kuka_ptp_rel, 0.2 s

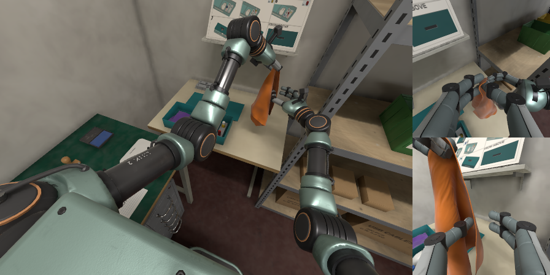R joints 39 -7 65 58 -38 29, 795 -35 1079, 80 60 -7, 60 -80 -1, 26, tips 0 -22 145, 12 21 147, -12 21 146. L joints 62 -14 65 15 -80 61, 778 12 1191, 64 -47 -61, -64 -77 -8, 0, tips 0 7 146, 12 -3 148, -12 -3 147. Torso joints 733. Base. Head 22 50. Camera 127 29 1490, 59 24 -77, 37 -93 0

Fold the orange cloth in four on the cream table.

R: PTP_REL {A1 -0.52, A2 0.25, A3 -1.34, A4 2.43, A5 0.78, A6 -2.81}
R: GRIP(26.1)
